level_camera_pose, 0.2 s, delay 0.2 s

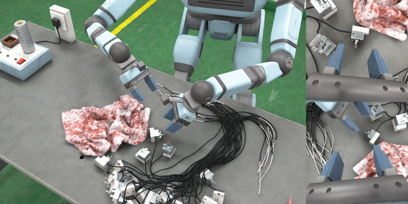R -57 894 950, 53 69 -48, -67 0 -74, 62. L 24 959 861, -62 79 -6, -9 0 100, 50. Camera 1041, -3 70 71, 100 4 0
R486724488553569452433500426062 L506740465438579494491500600050

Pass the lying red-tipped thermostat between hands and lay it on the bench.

R486724487 L504743465438579494491500600050
